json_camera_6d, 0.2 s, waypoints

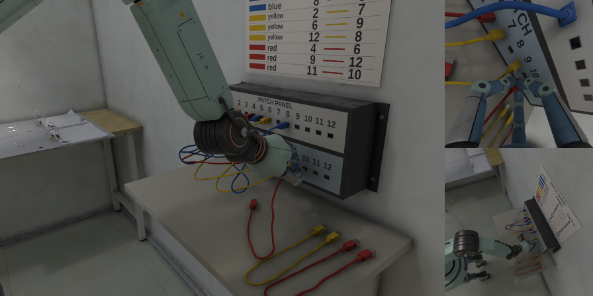R 160 47 728, 64 28 72, 77 -24 -59, 6, tips 0 -14 145, 4 2 145, -13 8 146. Base. Camera 414, -3 -94 -34
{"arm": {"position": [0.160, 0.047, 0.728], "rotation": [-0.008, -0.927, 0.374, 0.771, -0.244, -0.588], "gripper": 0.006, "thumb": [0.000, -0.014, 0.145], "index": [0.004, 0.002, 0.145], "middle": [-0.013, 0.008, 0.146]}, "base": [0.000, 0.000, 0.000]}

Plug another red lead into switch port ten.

{"arm": {"position": [0.164, 0.046, 0.731], "rotation": [-0.009, -0.922, 0.386, 0.770, -0.253, -0.586], "gripper": 0.000, "thumb": [-0.001, -0.008, 0.142], "index": [0.002, 0.001, 0.144], "middle": [-0.007, 0.000, 0.141]}, "base": [0.000, 0.000, 0.000]}
